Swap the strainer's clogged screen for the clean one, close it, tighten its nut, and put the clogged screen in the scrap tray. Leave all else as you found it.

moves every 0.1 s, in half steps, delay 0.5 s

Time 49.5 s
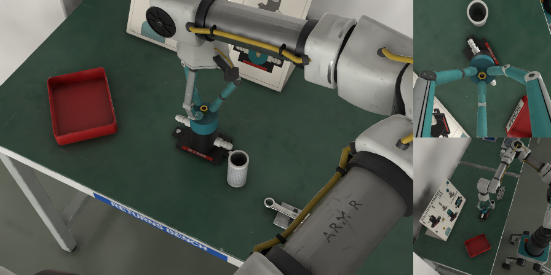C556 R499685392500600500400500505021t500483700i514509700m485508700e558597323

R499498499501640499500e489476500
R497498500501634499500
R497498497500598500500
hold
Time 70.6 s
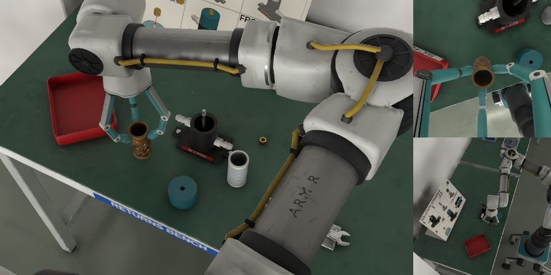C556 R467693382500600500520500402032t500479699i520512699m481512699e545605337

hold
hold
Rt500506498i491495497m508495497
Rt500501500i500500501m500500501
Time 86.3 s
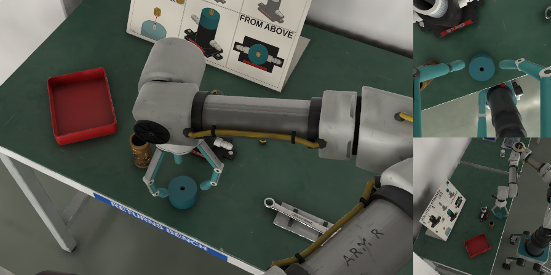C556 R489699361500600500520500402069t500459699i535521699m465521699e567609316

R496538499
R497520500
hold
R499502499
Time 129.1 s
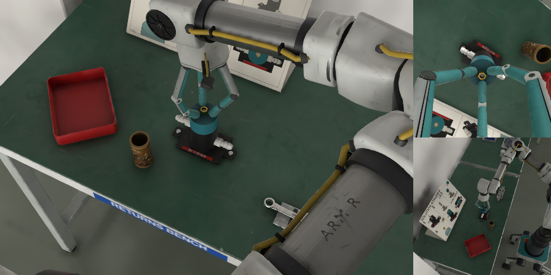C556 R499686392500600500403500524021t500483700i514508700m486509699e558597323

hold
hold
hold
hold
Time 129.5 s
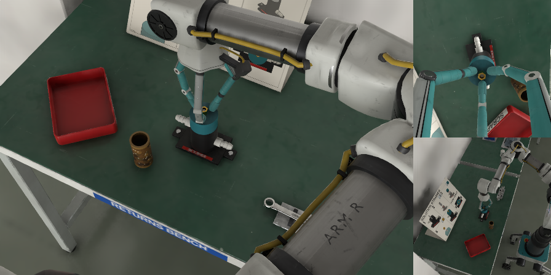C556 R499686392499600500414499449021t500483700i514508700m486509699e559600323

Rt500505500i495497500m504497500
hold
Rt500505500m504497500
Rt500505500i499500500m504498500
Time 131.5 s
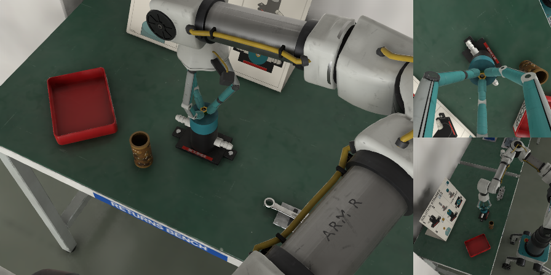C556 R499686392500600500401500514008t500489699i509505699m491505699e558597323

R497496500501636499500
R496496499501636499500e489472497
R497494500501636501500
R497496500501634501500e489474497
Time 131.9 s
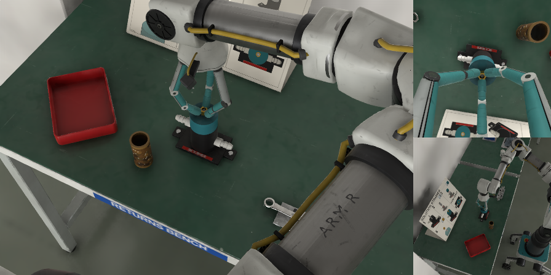C556 R499686392500600500446500584008t500490699i509506699m491505699e556592323

R497494500501634501500
R496494499500634500500e483466498
R496494499500636500500
R496494499500636500500
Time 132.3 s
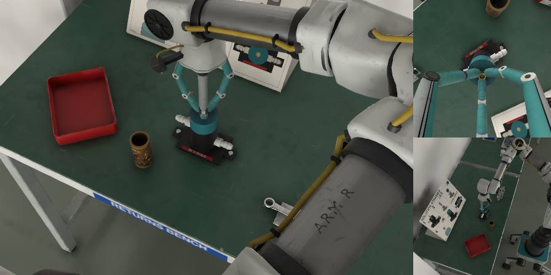C556 R499686392501600500519500598008t500490699i509505699m491505699e554588323

R497494500500636500500e479468499
R499496499500634500500
R499494499501612499500
R497494497501572499500
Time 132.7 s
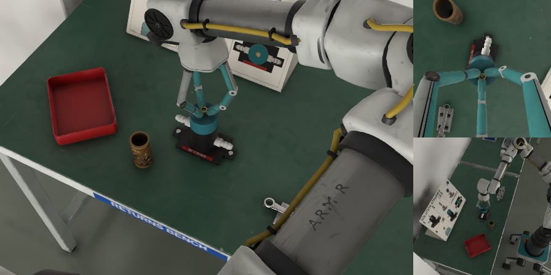C556 R499686392500600500575500566008t500490699i509505699m491505699e552584323

hold
hold
Rt500510497i485492494
hold
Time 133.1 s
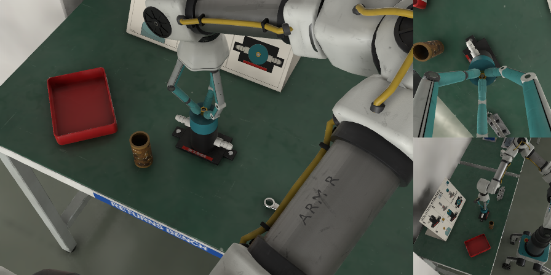C556 R499686392500600500600500495008t500490699i509506700m491506699e548579323

hold
hold
hold
R497492497
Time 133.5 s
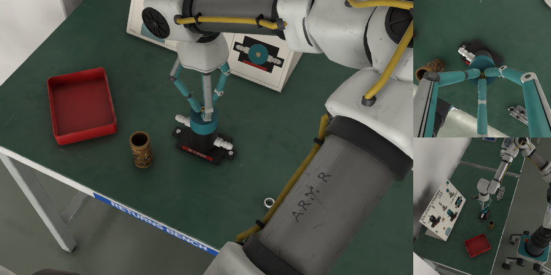C556 R499686392500600500594500465008t500490699i510505700m491505699e547576323

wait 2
R497492497500498500500t500505498i492496497m506496497
R497492497500492500500t500501500i499500500m499500500
R496492499500472500500t500499500i501500500m499501500
R496494499500448500500t500498500i501501500m499501500e510514501
R499498499499414499500t500498500i501501499m498501500
R499500499499388499500t500497500i502501499m497501500
R497500500500370500500t500497500i503501499m497501500e524536501
R499500499500364500500
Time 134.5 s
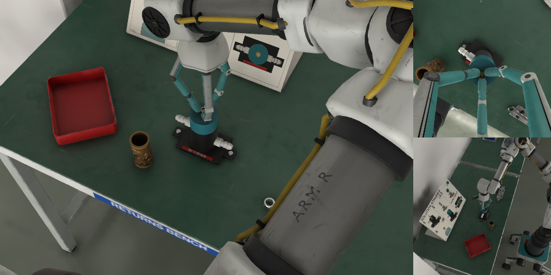C556 R499686392500600500594500466009t500489699i510506700m491506699e547576322

R497498500500360500500t500498500m499501500
R497498497499360499500m499501500e521538501
R497498500499360499500
R497498500500360500500e516532501
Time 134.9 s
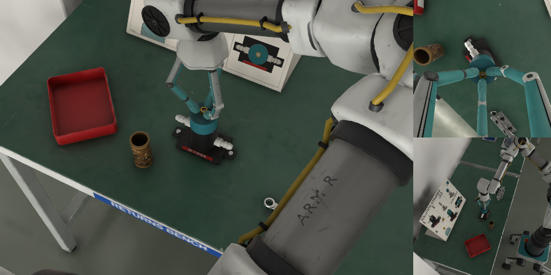C556 R499685392500600500599500515016t500486699i513507699m488507699e550581323

R497498500500360500500
R499498499500360500500e514528500
R499498499500360500500
R499498499500360500500
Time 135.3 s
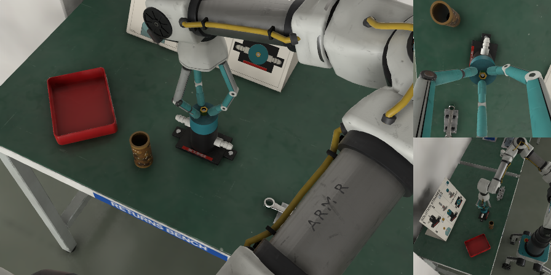C556 R499685392500600500567500574020t500484699i515508699m486508699e553585323

R496498499500360500500e511526500
R496498499499360499500
R497496500500360497500
R497498500501360499500e510524501
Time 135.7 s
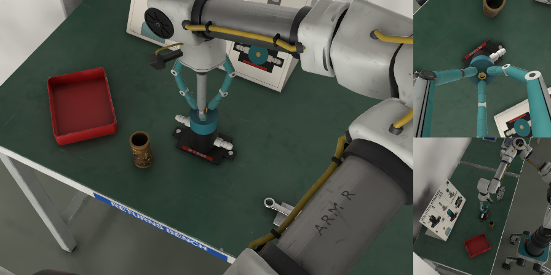C556 R499685392500600500485500599020t500483699i515508699m486508699e556591323

R499498499500360500500
R499498499500360500500
R497498497499360499500e508524500
R497498500500366500500
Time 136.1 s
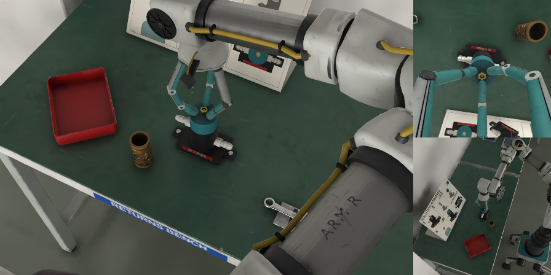C556 R499685392499600500425500567020t500483699i515508699m486508699e557594323

R497498500500404500500
R497498500500446500500
hold
hold
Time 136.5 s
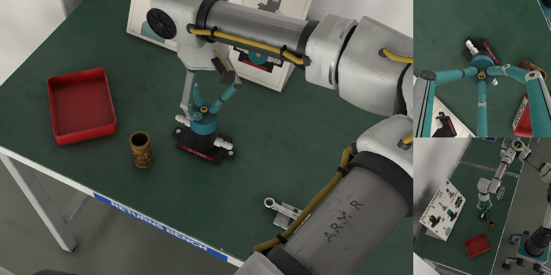C556 R499685391499600500401499484020t500483699i515508699m486508699e559599323

hold
hold
hold
hold
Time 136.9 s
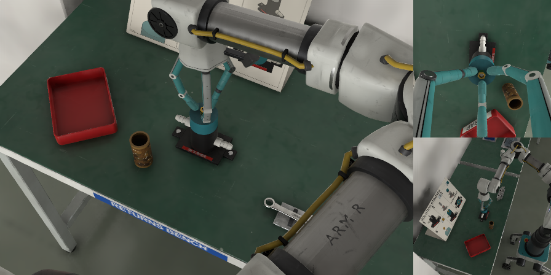C556 R499685392499600500421499439020t500483699i515508699m486508699e559601323

R497502500
hold
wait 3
Rt500505500i496498500m503498500
hold
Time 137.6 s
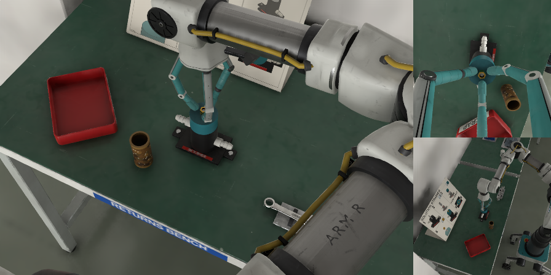C556 R499685392499600500423499437020t500483699i515508699m486508699e559601323

Rt500505500m503498500
Rt500505500i496498500m503498500
Rt500499500m503498500
Rt500499499i500500501m504498500
Rt500504499i497498499m503498499
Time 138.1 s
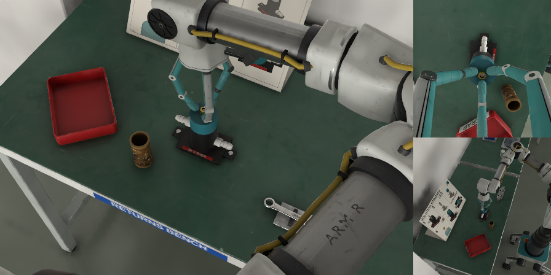C556 R499686392499600500423499437014t500487699i512507699m488507699e559601323

Rt500510497i491495496m508496496
Rt500510497i489494495m509495496
hold
R497498497500522500500e501490496
R497498497500562500500
R497498497501602499500m509494496
R496498499500624500500e496482499
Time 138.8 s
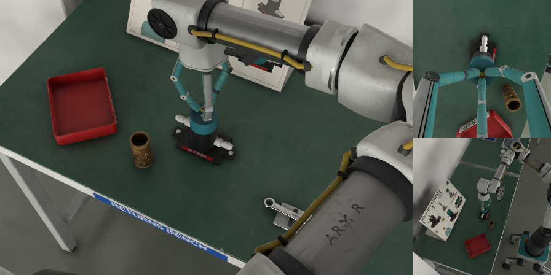C556 R499686392499600500423499437009t500489699i510506699m491506699e559601323

R496498499500632500500
R496498499500634500500t500510497i489494496m511494496
R496498499500634500500t500511496i488494495m512493495
R496498499500634500500t500512496i487493495m513493495e493478499
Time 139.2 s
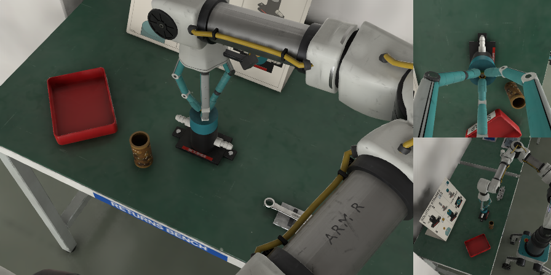C556 R499686392500600500409500459008t500490699i509506699m491506699e559600323

R496498499500636500500
R496496499500636500500i487493495
R496498499500636500500e492480500
R497498500500634500500
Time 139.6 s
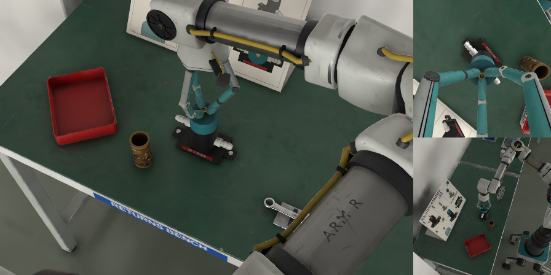C556 R499686392500600500403500523008t500490699i509505699m491505699e558597323

R497498500500634500500e489476500
R497498500501634499500
R497498500501636499500e489472497
R497498500503636500500
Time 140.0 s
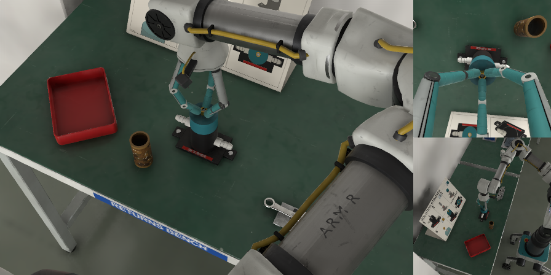C556 R499686392500600500446500584008t500490699i509506699m491506699e557594323

R497498500501636501500e487470496
R497498500501634501500
R497498500500634500500
R497498500500634500500e483474500
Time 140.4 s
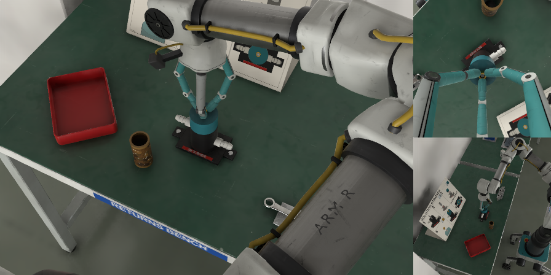C556 R499686392500600500518500598008t500490699i509506699m491506699e555590323

R499498499500636500500
R499498499500636500500e479466499
R499498499500612500500
R499498499500572500500
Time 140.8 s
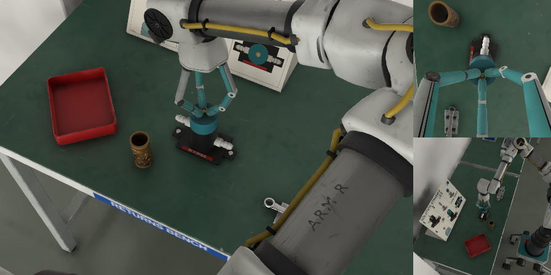C556 R499686392500600500581500559008t500490699i509506699m491506699e552585323

hold
hold
hold
Ri486494495
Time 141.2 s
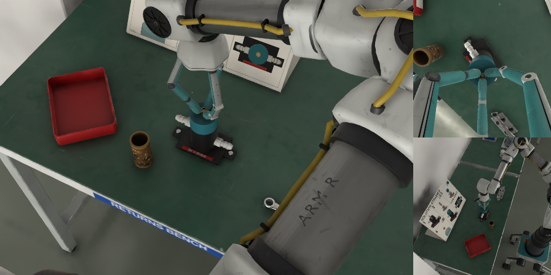C556 R499686392500600500599500487008t500490699i509506699m491506699e549580323

hold
hold
R499498499501496499500t500506498i493497497m507496497
R499498499501490499500t500499500i500499500m501500500
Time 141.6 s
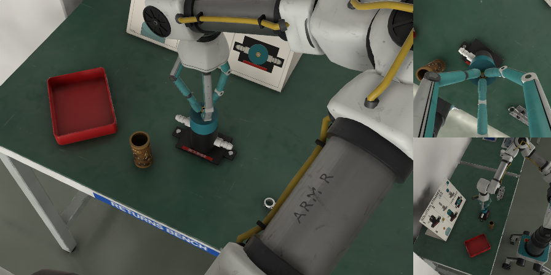C556 R499686392499600500594501465008t500490699i509506699m491506699e548577323

R499498499500472500500i501500500m499501500
R499498499499448499500t500499500i501501500m499501500
R497498500499416499500t500499500i502501500m498501500e514524503
R496498499500388500500t500498500i502501500m498502500
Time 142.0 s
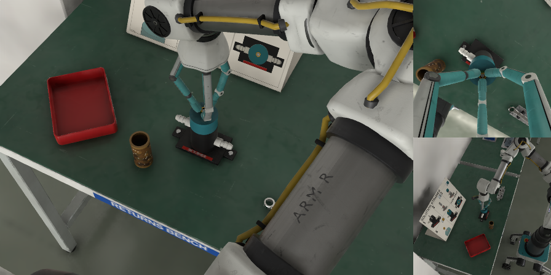C556 R499686392499600500594500465008t500490699i509507699m491506699e548577323

R496498499500372500500t500497500i503501500m497502500
R497498500500364500500i502501500m499501500e523536500
R499500499500362500500t500498500m499500500
R497498500500360500500i501500500m499500500
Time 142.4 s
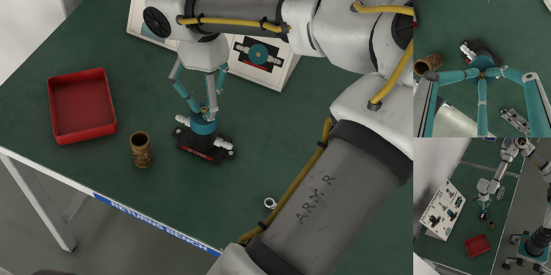C556 R499686392500600500599500483012t500488699i511507699m489507699e549578323

R497498497500360500500t500499500e516530501
R497498500500358500500t500499500m499500500
R496498499500360500500
R496498499500360500500e514530500
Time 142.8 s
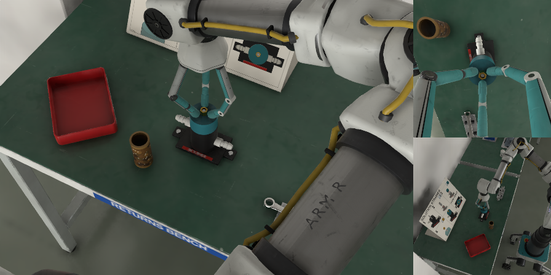C556 R499686392500600500586500551018t500485699i514508699m487509699e552583323

R499498499500360497500
R497498500501360499500
R496498499499360499500e511528500
R497498500500360500500
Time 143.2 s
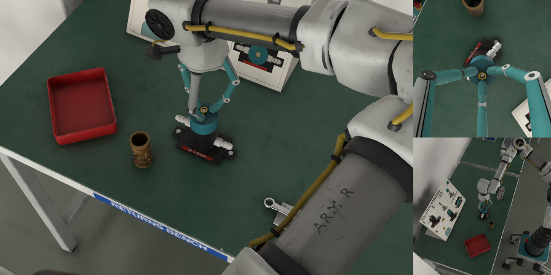C556 R499686392500600500524500597020t500484699i514508700m486508699e554588323

R497498500499360499500e506522500
R499498499500360500500
R499498499500360500500e504518501
R499498499500360500500
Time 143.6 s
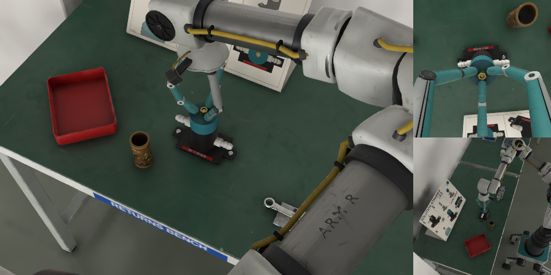C556 R499686392500600500440500580020t500483699i514508700m486508699e557594323

R497498500501360499500
R497498500501366499500e506518500
R496496499501402499500
R497498497
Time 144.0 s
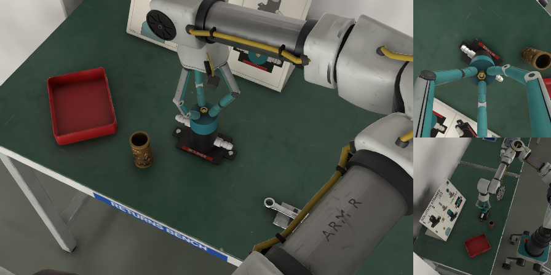C556 R499686392499600500401499513020t500483699i514508700m486508699e558598323

hold
hold
hold
hold
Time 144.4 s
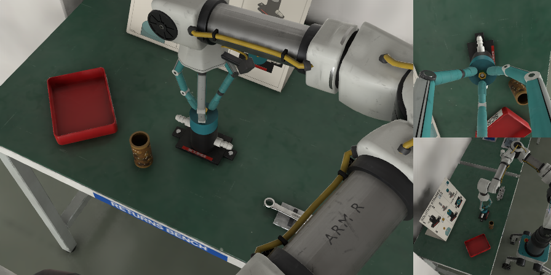C556 R499686392499600500414500449020t500483699i514508700m486508699e559600323

Rt500504500i496497500m504498500
hold
Rt500504500i496497500m504498500
Rt500504500i495498500m504498500
Rt500504500i495498500m504498500
Rt500501500i498499499m501499500
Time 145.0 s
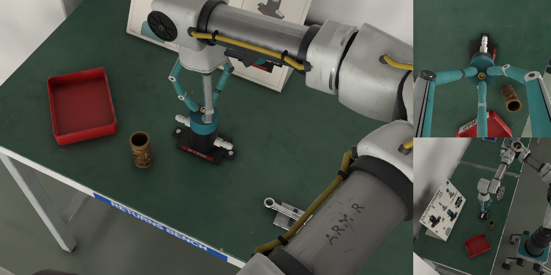C556 R499686392500600500423500436020t500483699i514508700m486508699e559600323

Rt500504498i493496497m506496497
Rt500508496i488493494m511493495
Rt500511496i485492494m514492494
Ri486492494
R497498500500524500500
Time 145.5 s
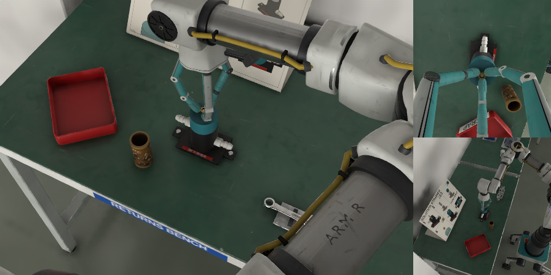C556 R499686392500600500423500436009t500489699i509505700m491506699e559600323

R497498500500566500500
R497498500500606500500e497490500
R496498499500630500500
R496498499500638500500e494478500
R496496499500642500500
R497496500500642500500
R497498500500642500500e492478500
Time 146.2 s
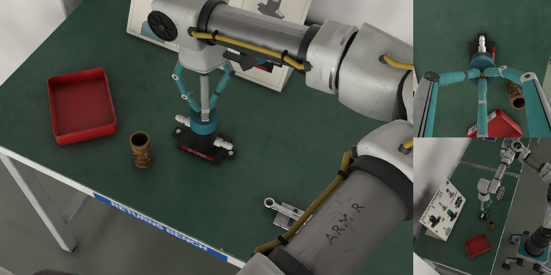C556 R499686392500600500412500453008t500489699i509505699m491506699e559600323

R497498500500642500500
R496498499500644500500
R496498499500644500500e492480500
R499498499501644501500
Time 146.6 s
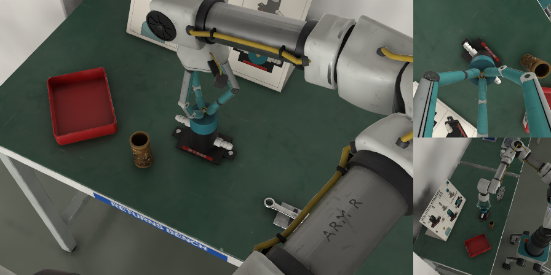C556 R499686392500600500404500527008t500489699i509504699m491506699e558597323

R497496497501642501500e489470497
R497498497500642500500i486493494m512491494
R496498499500642500500
R497498500500642500500e486474500
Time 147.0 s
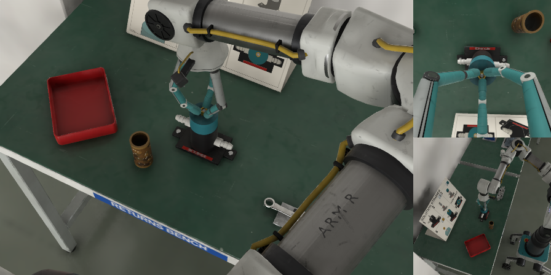C556 R499686392500600500453500588008t500489699i509504699m491506699e556593323

R496496499500642500500
R497496500500642500500
R496496499501642499500t500508497i487493495m511492495e482468499
R499498499501642499500m512491495
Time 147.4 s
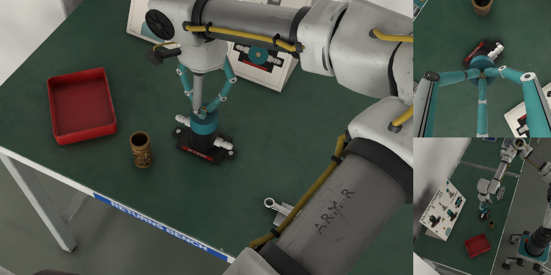C556 R499686392500600500540500591008t500490699i509505699m491506699e554588323

R496498499501618499500t500509497i485493494m512490494
R497498500500576500500i484494494
R497496500500536500500i483496494m510488495
hold
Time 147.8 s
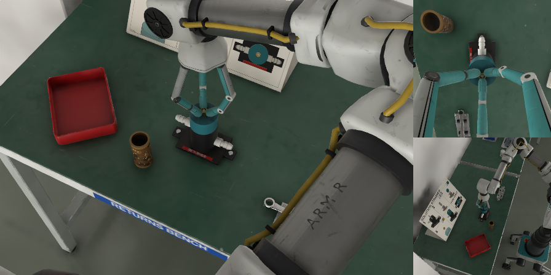C556 R499686392500600499590501544008t500490699i509505699m491506699e552584323

Ri483498494m508485495
hold
Rt500507498i487498496m507490496
Rt500502499i496499499m502496499
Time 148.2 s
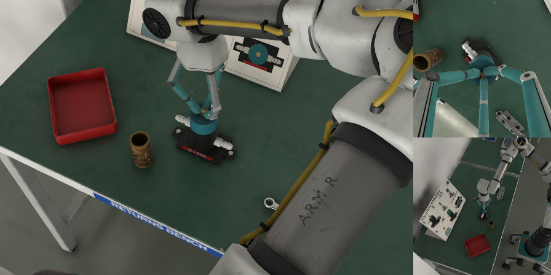C556 R499686392500600500599500483009t500489699i510503699m493508699e549580323

Rt500499500i501500500m500501500
Rt500499500i501501500m499501500
Rt500498500i501501500m498501500
Rt500498500i501502500m497501500
Rt500495500i505504500m495502500
Rt500494500i506506499m493501500
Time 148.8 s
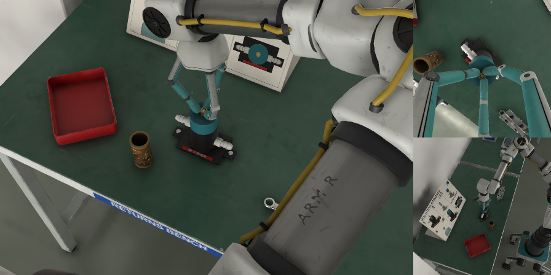C556 R499686392500600500598500482010t500488699i511503700m492509699e549580323

Ri504505500m494500500
Rm496499500
R497496500t500499500
R497484500e498492496
R497468500e497484492
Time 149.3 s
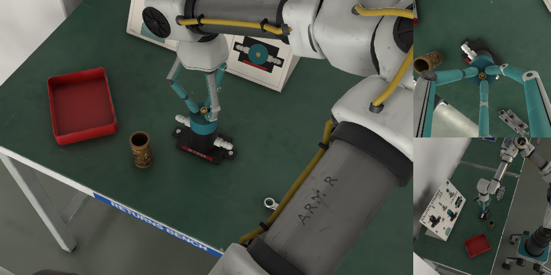C556 R499686392500600500598500482020t500484699i515506700m488511699e549580323

R499456499
R497456497
R497468497
hold
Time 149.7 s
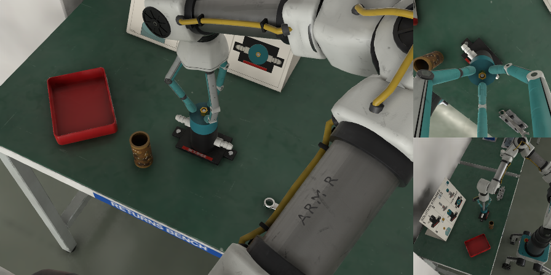C556 R499686392500600500598500482027t500480699i518510700m483510699e549580323

hold
hold
R497498500
hold
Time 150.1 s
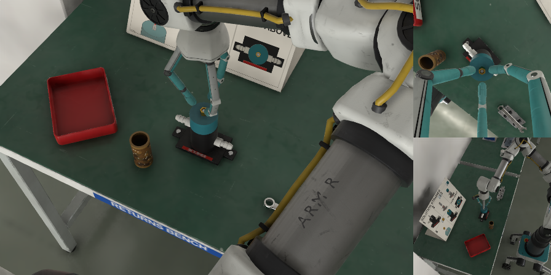C556 R499679392500600500598500482028t500480699i518510700m483510699e549576321

Rt500496502i503502501m496502502
Rt500478505i519511505m480511505
Rt500454505i542525505m457524505
Rt500437500i553531500m447530500
Rt500452496i546527495m454526495
Rt500471494i526515494m474515494
